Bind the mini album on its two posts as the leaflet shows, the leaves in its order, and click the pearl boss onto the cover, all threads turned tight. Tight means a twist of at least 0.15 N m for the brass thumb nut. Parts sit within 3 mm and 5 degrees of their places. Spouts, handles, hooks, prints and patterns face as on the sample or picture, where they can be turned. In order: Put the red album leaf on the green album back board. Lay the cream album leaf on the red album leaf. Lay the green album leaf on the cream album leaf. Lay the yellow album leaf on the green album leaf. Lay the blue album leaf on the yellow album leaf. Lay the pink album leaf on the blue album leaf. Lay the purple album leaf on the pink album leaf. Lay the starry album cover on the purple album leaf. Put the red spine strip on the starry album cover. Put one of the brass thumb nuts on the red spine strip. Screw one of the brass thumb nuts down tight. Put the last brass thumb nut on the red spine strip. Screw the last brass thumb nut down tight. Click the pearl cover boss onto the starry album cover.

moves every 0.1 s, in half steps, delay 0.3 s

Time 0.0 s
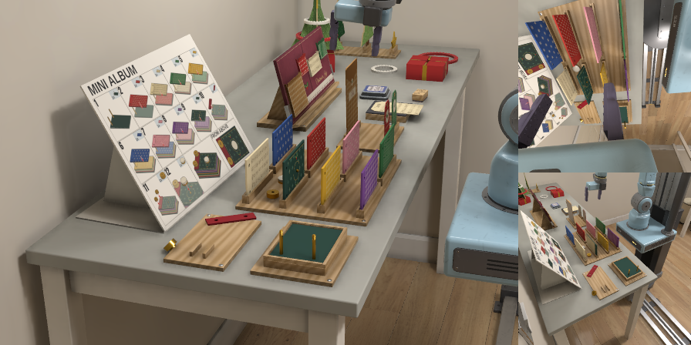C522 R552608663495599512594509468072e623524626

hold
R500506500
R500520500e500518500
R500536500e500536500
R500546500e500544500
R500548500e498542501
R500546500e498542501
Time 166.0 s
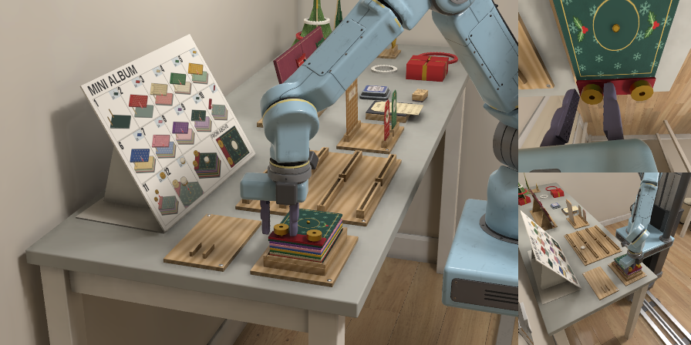C522 R508658570499600500599501512033e569560597

R490500511500396500500
R489500509500400500500e485504524
R492500505500418500500
R495500503500442500500
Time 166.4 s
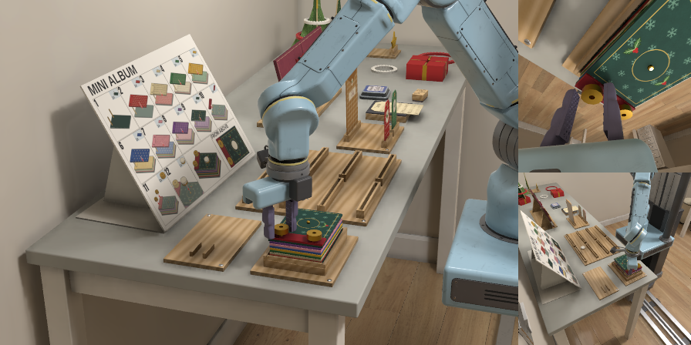C522 R506658573499600501560500580033e565560605

R495500503500470500500
hold
hold
hold
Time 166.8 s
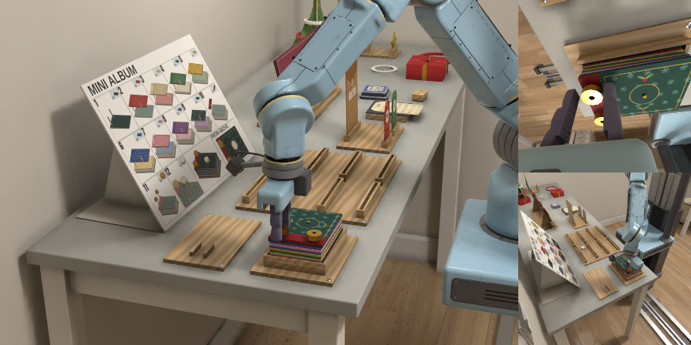C522 R505658574499600500527500596033e563561608

R502498496499500498485
R503498493499504498500
R504498495499522498500
R505500497500544500500
R507500496500572500500
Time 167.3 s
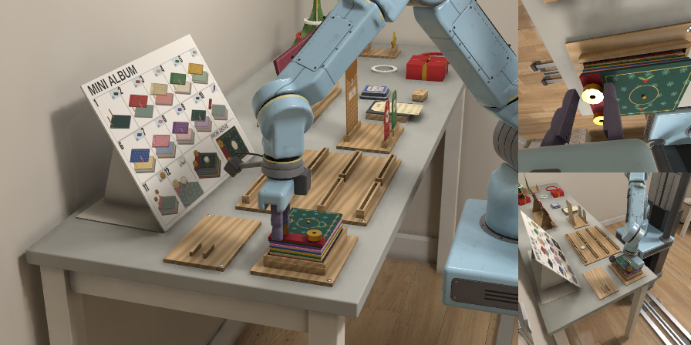C522 R506657573499600500529500596026e563561608

R508500495502596499500
R507500493502602499493
R506500491500606500504
R505500490500604500500e518500462
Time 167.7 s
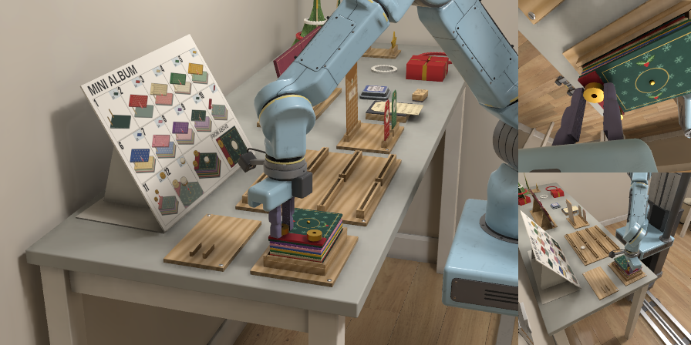C522 R507657572500600500579500562023e566560604

R502500489502602499500e516504459
R500500488502604499500e514506463
R500500488502606499500e512506464
R498500489500604500500e512508464
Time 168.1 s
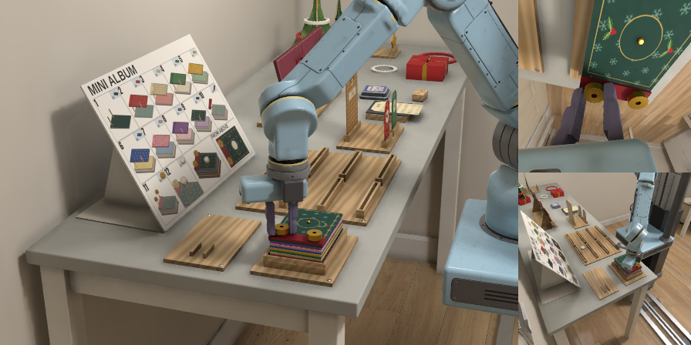C522 R507657570500600500599500487023e569560597

R496502491500604500500
R495502492501606497500
R493502493501604497500
R494502494500606500500
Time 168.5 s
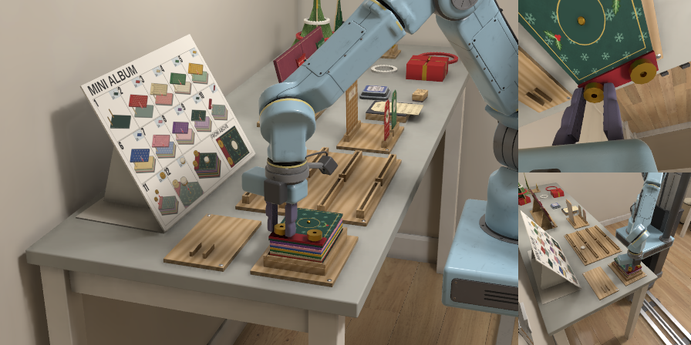C522 R506657568499600500560501420023e572562589

R492502495500604500500e509516459
R493502497499604498500e506520458
R493502500499604498500
R494504502501604497500
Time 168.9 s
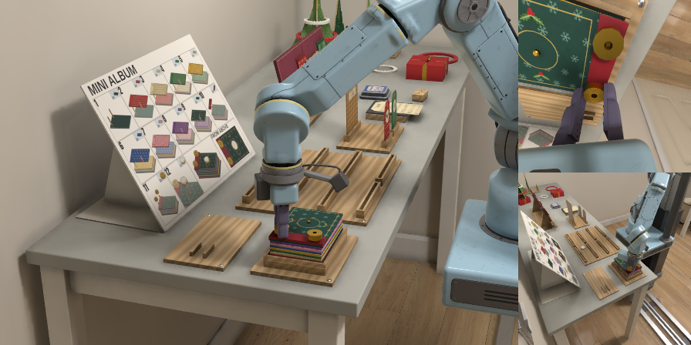C522 R504657567499600500484500401023e574565581

R495504503501604497500
R496504505501604497500
R499502506500604500500e510528456
R499502506500606500500
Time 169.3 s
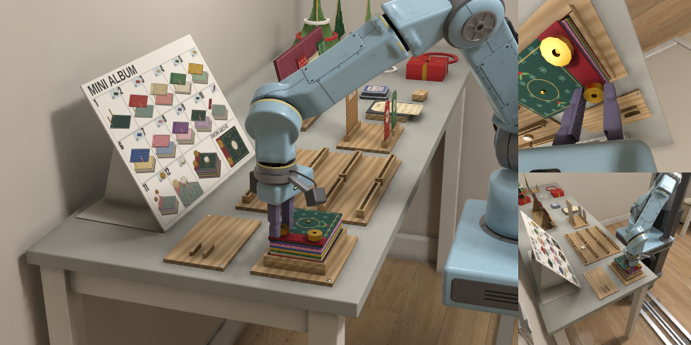C522 R502657569499600500419500441023e575569573

R502504506499606498500
R502504506499606498500
R504504507500604500500
R506504506500604500500e511538455
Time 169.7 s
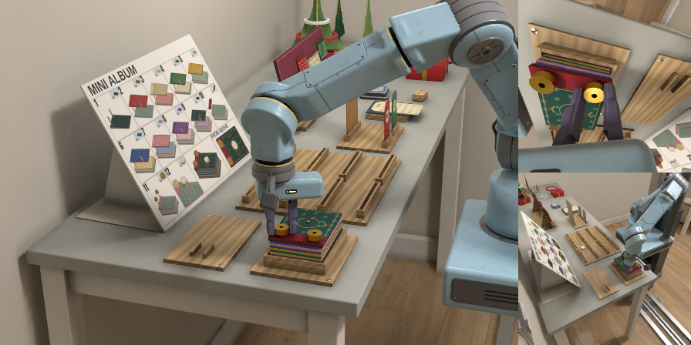C522 R502657571499600500402500518023e577574565

R508504505499604498500e511544455
R508504502501602497500
R510504501501604497500
R510504501500604500500
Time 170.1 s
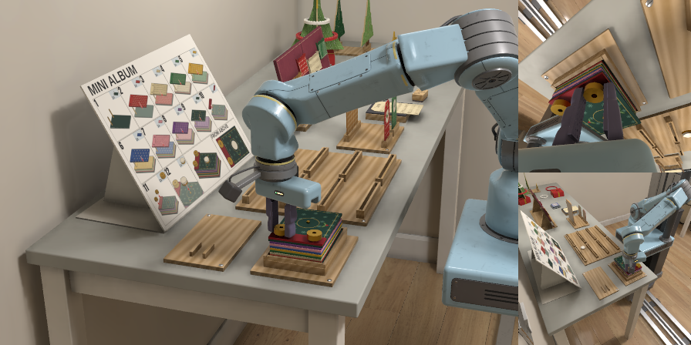C522 R503657573499600500437500577023e580582556

R511504498500602500500
R508504497500582500500
R505504497502560499500
R503504498502532499500
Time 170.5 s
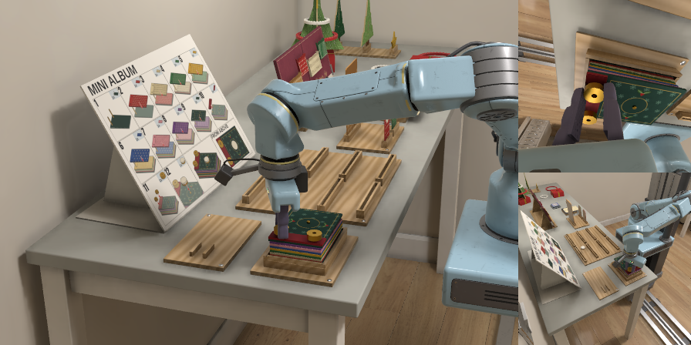C522 R505657573500600500517500599023e582592547

hold
hold
R500504500500500500510
R501504502500496500500
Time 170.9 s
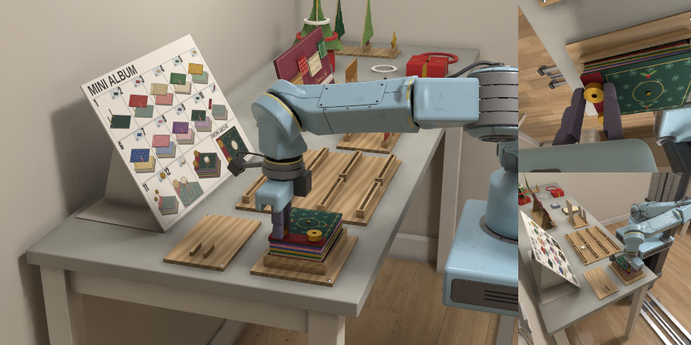C522 R506657573499600500537500593023e583596544

R499504503500476500500
R495502503500452500500
R490502504500426500500
R487500501500406500500
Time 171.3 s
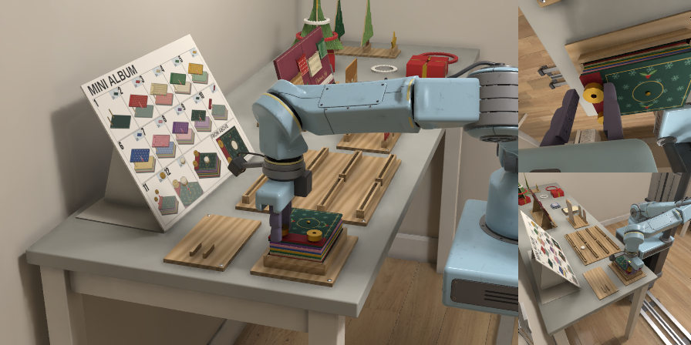C522 R506657573499600500530500595033e583595545

R487500499500396500500
R488500496500396500500e486460537
R490500492500396500500e488464536
R491498489500396500500e487464539
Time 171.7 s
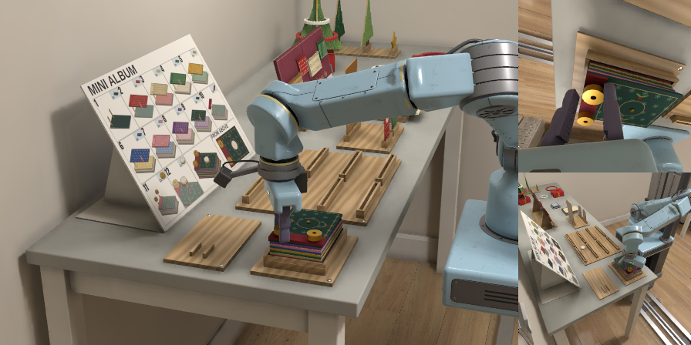C522 R503658573499600500465500594033e580586552

R494498490500396500500e487464539
R495500489500396500500e489468538
R499500487500396500500e489470538
R500498486500398500500e490474537
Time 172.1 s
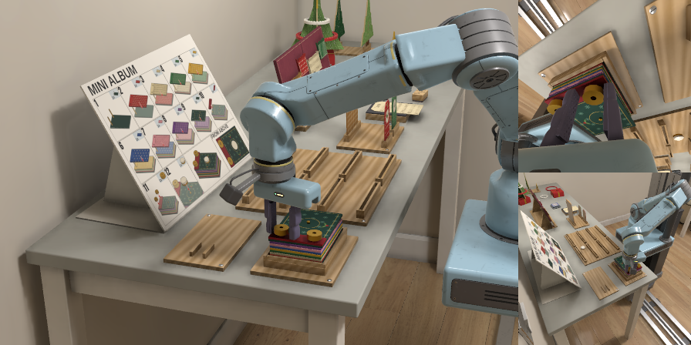C522 R501658571500600500409500540033e578578561

R503498486500394500500e490474537
R505500490500396500500e492476536
R508500490499396498500e492476536
R511500491499396498500e492478536
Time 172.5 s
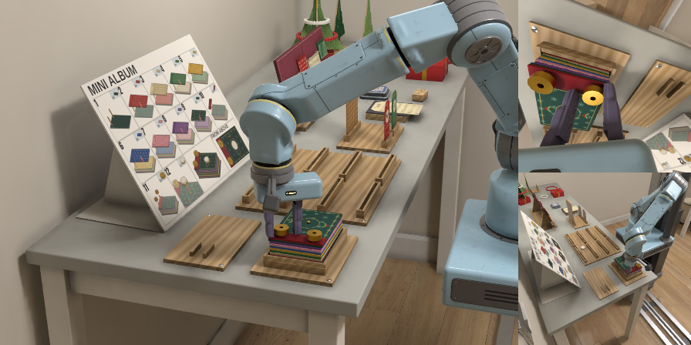C522 R501658568499600501407500462033e576572569

R510500494498396501500e495478537
R512500497500398500500
R513500499500396500500
R513500501500396500500
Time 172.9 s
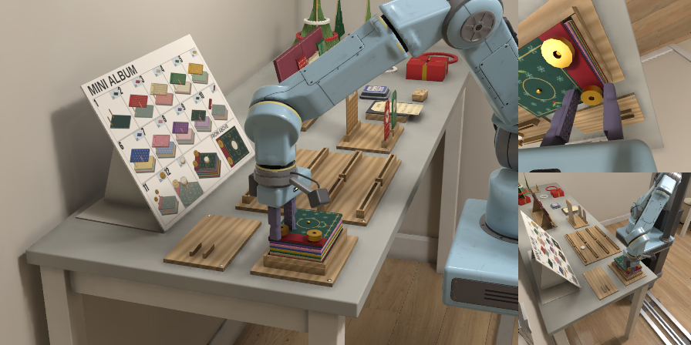C522 R503658566500600500463500407033e574567577

R515500505500396500500
R513498506498396501500
R510498508498394501500
R508500512500396500500e494490532
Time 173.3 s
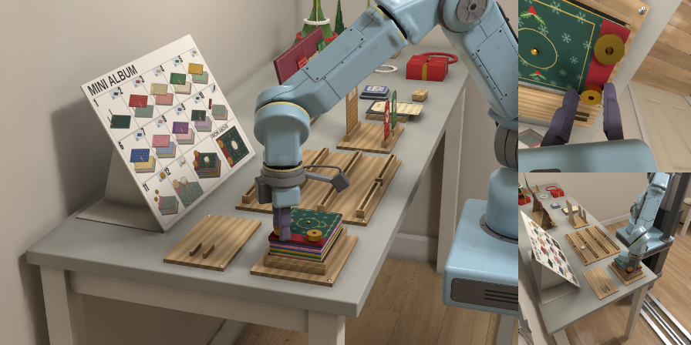C522 R507658567500600500549500413033e572563586

R506500513500396500500e492492529
R505500511500394500500e491492534
R501500513500396500500e488494536
R499500513500396500500e488498536
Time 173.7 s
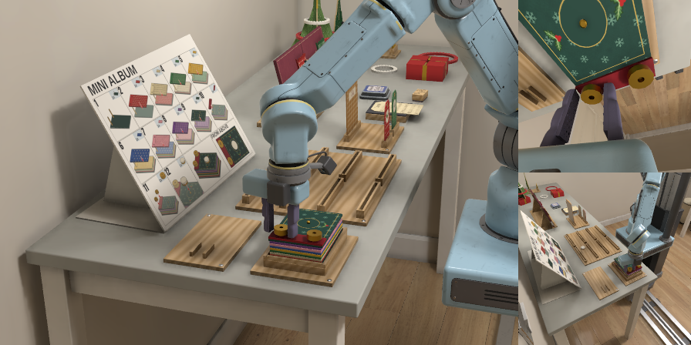C522 R508657569500600500597500475033e571560593

R497500514498396501500e487498535
R494500513498396501500
R490500511500396500500
R489500509500400500500
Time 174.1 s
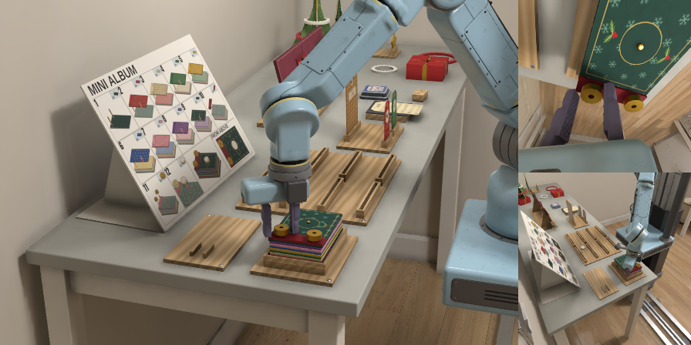C522 R508658571500600500590500543033e568560601

R492500505499416498500
R492500503499442498500
R496500500500470500500
hold
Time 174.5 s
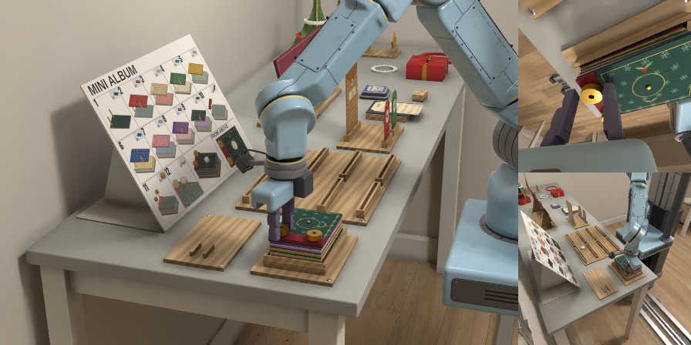C522 R506658573500600500533500594033e564560608

hold
hold
R499500498500500500485
R498500497500504500500
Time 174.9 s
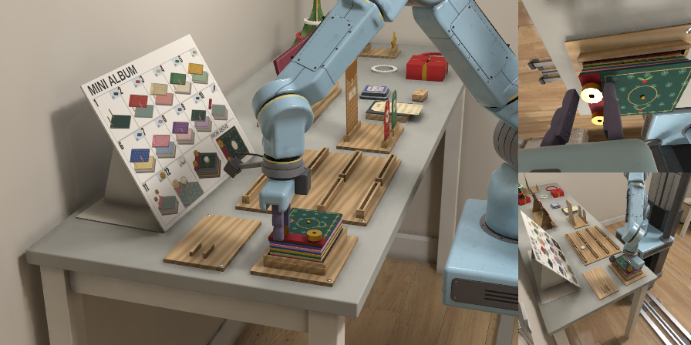C522 R506658573500600500525500597033e563561609

R501500494498522501500
R505500497500546500500
R507500496500572500500e516496473
R507500493500594500500
R508500490500604500493
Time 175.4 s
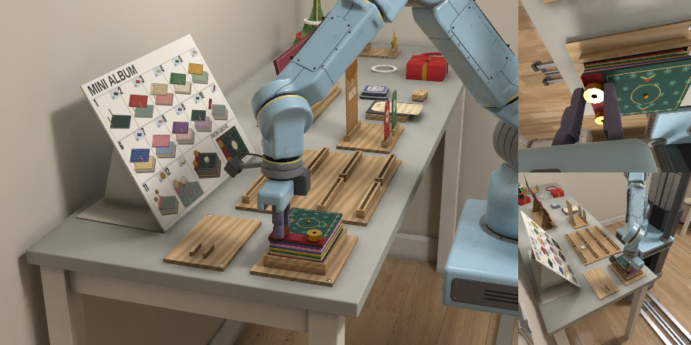C522 R506657573499600500542500591023e563561608

R506502491500606500504
R505502490500606500500
R502502489500604500500
R500502488499604498500e513504461
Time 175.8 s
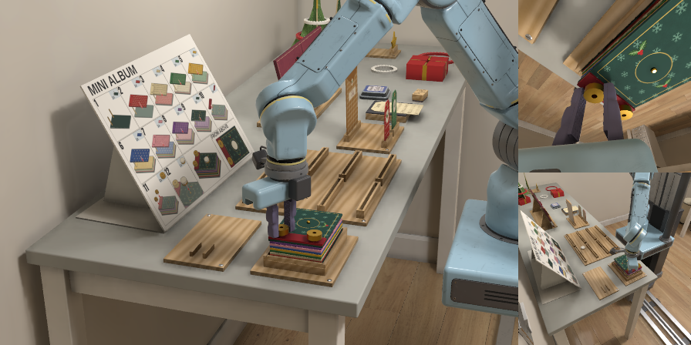C522 R507657571499600500589501547023e567560601

R500502488499604498500
R498502489502604499500
R496502491501606497500
R495502492499606498500
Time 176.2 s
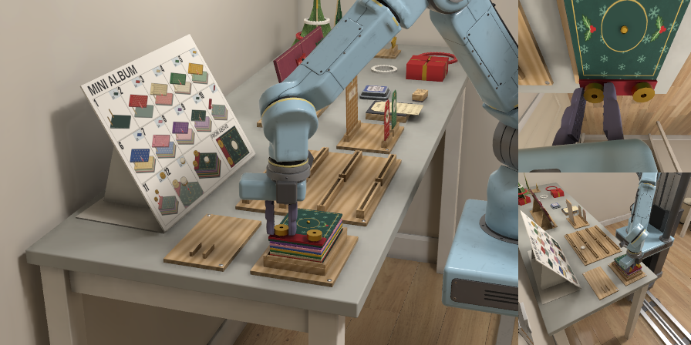C522 R507657569499600499595501469023e571560593

R493502493499604498500
R491502494499604498500e509518459
R491502496499606498500
R492502498499604498500
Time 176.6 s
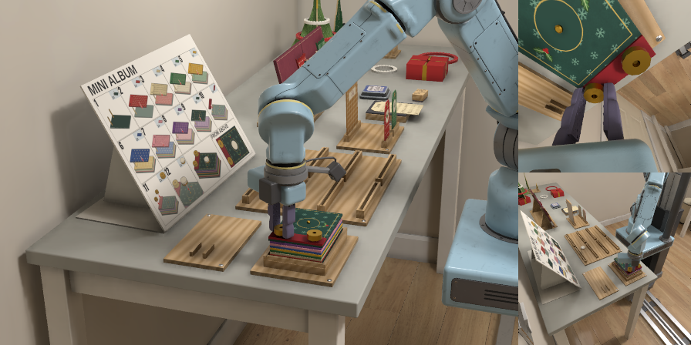C522 R505657567499600500535500406023e572563586

R491502501499602498500
R492502503499604498500
R493502504499606498500
R494504506499604498500e506526458
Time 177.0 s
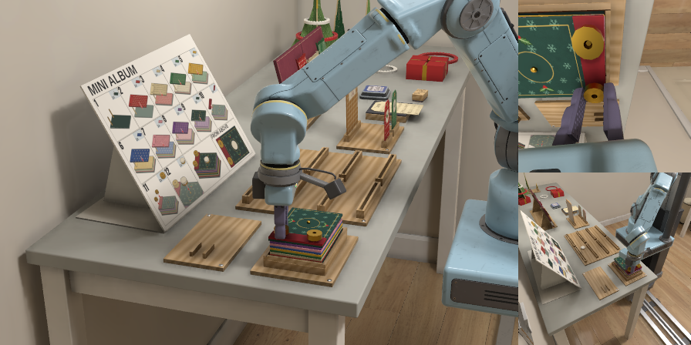C522 R503657567499600500467500406023e574566577

R494504506499604498500
R497504507499604498500
R500504507500604500500
R503504508500604500500
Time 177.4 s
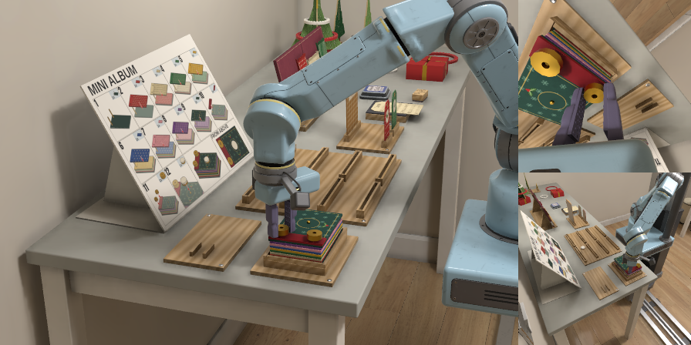C522 R502657569499600500409499458023e576571569

R503504508499604498500e510536456
R504504507499604498500
R506504506501604497500
R508504505499606498500
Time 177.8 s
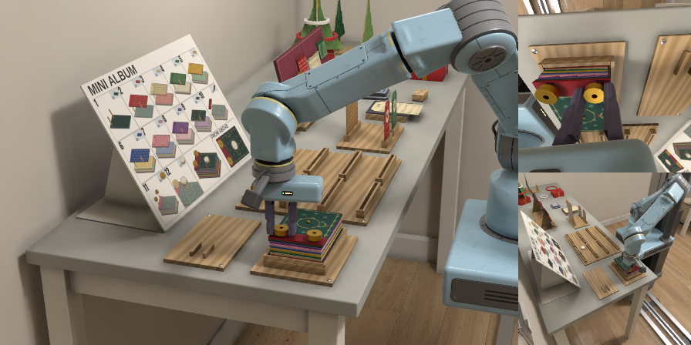C522 R502657572499600500411499545023e578578560

R509504504499606498500
R510504501499604498500
R512506500499602498500
R508506497500582500500e506550465
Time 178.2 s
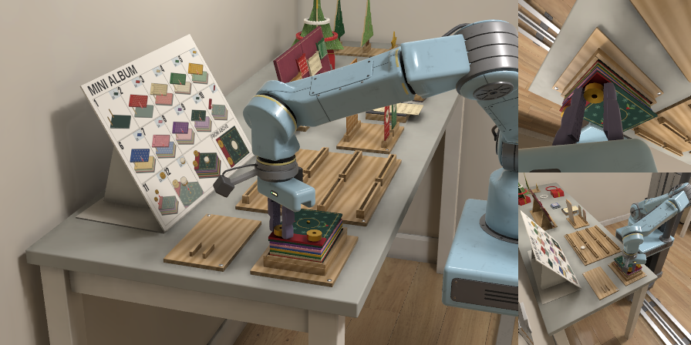C522 R504657573499600500470500595023e581586552

R505504497502560499500e503540475
R503504498501532497500
R502506499499510498500
hold
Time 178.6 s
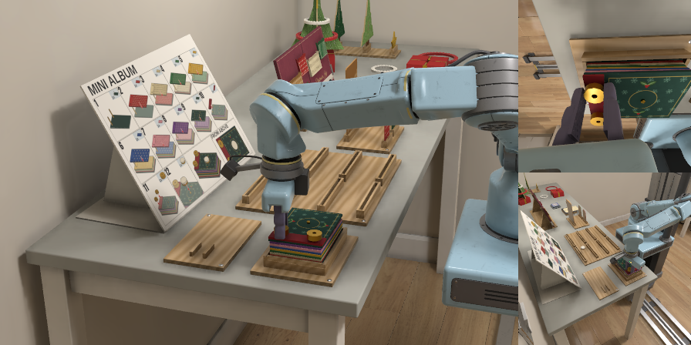C522 R505657573499600500527500596023e582595545

hold
R500504500500498500510
R501504502500496500500
R499504503500478500500
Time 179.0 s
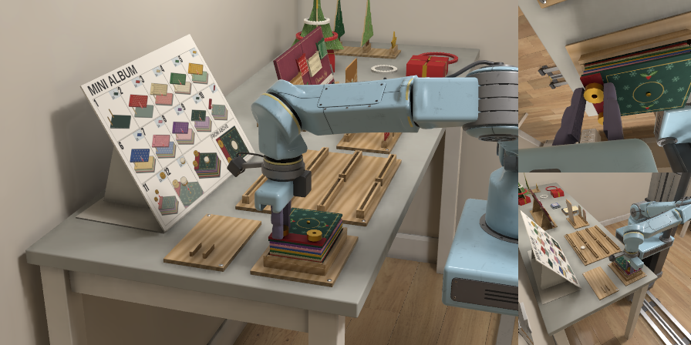C522 R506657573499600500536501593023e582596545

R495504503500454500500
R490502504500426500500
R487500501500406500500
R487500499500396500500
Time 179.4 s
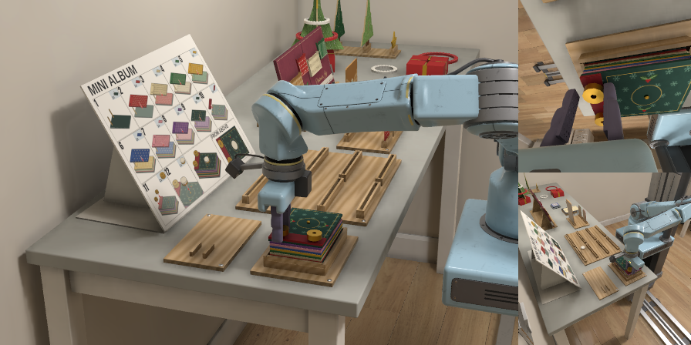C522 R505658573499600500513500599033e582593546

R488500496500394500500
R490500492500394500500
R491500489501396502500e488468536
R492500488501396502500e489472535
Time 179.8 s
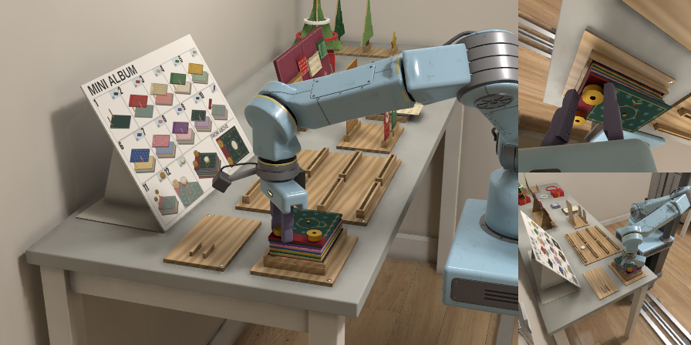C522 R502658573500600500438500579033e579583555

R495500489500396500500e489470538
R497500488500396500500e489470538
R500500486500398500500e490474537
R503500486500396500500e492474536
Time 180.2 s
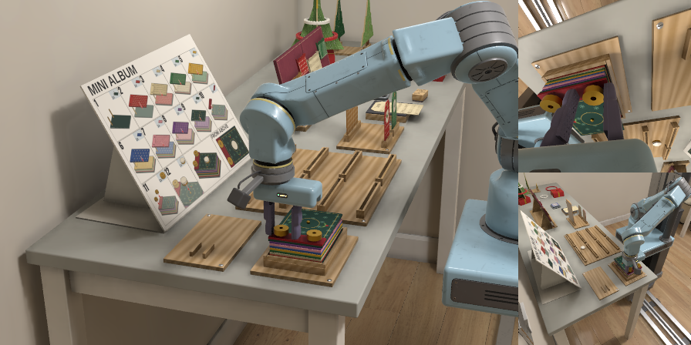C522 R501658570499600500401499511033e577576563

R505498490500396500500e492476536
R508498490500396500500e494478535
R511500491500396500500
R513500494500396500500
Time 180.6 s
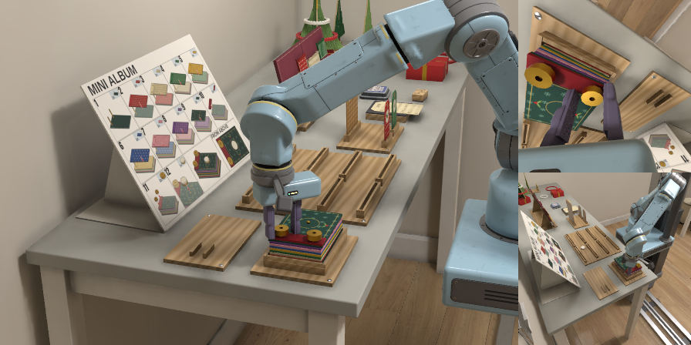C522 R501658568499600500417499444033e575570571

R512500497500398500500
R512500500500396500500
R513500501498396501500
R514500503498394501500e497484533
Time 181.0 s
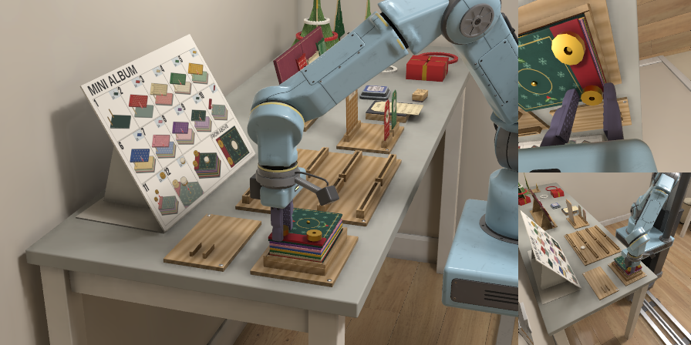C522 R504658566500600500491500400033e573566580

R513498506501394502500
R512500507501396502500
R508500512500396500500
R506500513500396500500
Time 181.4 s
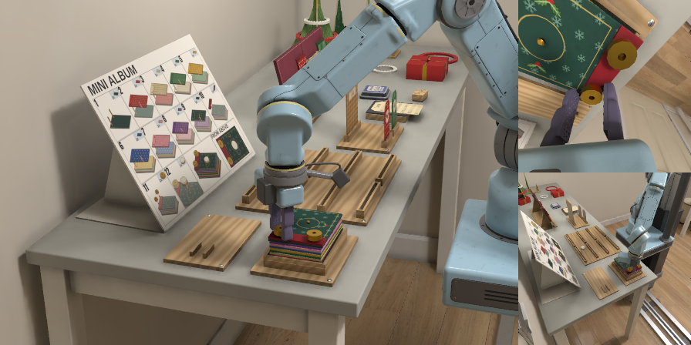C522 R507658567499600500558500418033e572562587

R504500514500396500500
R501500513500394500500
R499500513500398500500
R496500512498396501500e488498529
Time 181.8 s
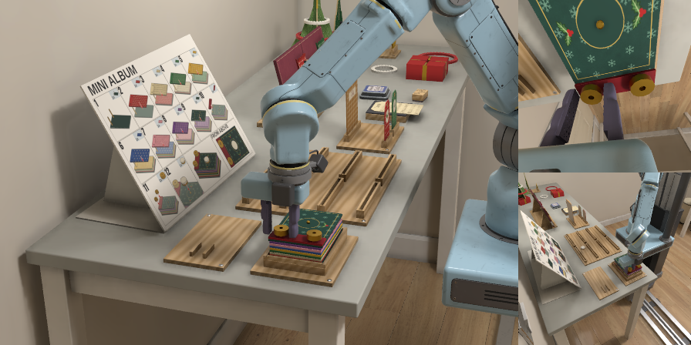C522 R508658570500600500600500495033e570560596

R494500513498396501500
R490500511500396500500
R489500509500400500500
R492500505500418500500
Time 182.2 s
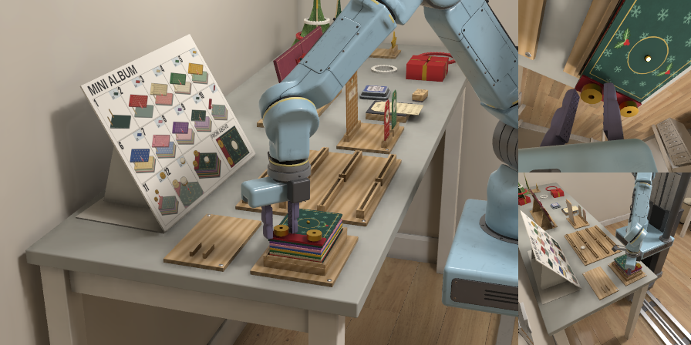C522 R507658572499600500574501568033e567560603

R493500504500440500500
R497500502500468500500
R498500501
hold
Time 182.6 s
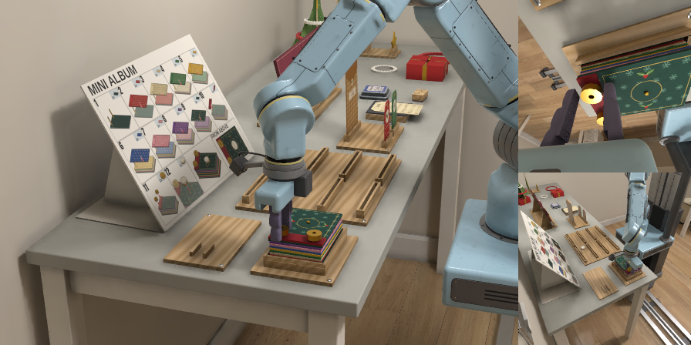C522 R506658574499600500527500596033e563561609

hold
R500500496500500500485
R500498493500504500500
R501500494500522500500
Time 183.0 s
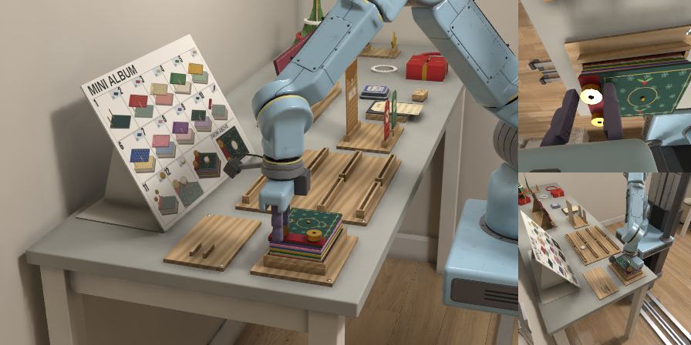C522 R505658574499600500526500597033e563561609

R503500498500546500500
R507500496500574500500
R508500495500594500493e520494468
R509500492500600500504e521496463
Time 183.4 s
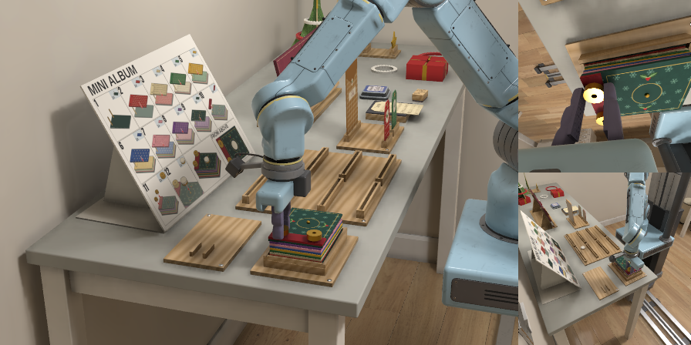C522 R506658573499600500542500591023e563561608

R506500491500602500500
R505500490500604500500
R502502489500604500500
R500502488499604498500
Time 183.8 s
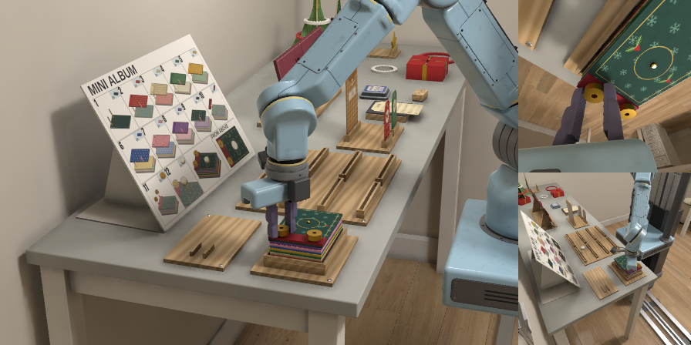C522 R507658571499600500596501528023e567560601

R500502488499604498500
R498502489500602500500e512508459
R495502489501604497500e512510456
R494502490501604497500
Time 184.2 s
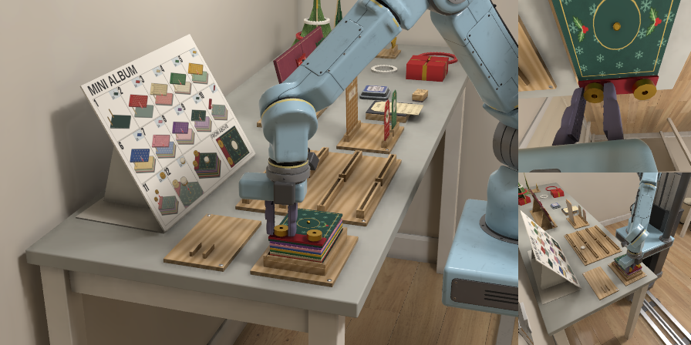C522 R507658569499600499592501461023e570560594

R493502493499604498500
R491502494499604498500
R491502496499604498500
R492502498499604498500
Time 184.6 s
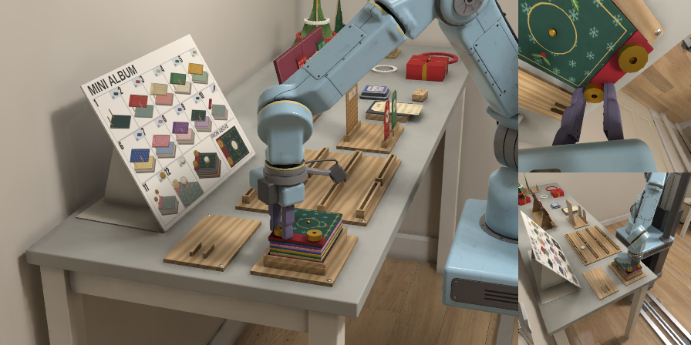C522 R505658567499600500536500407023e572563585

R490502499499604498500e509520459
R491502501499604498500
R492502503499604498500
R493502504499602498500
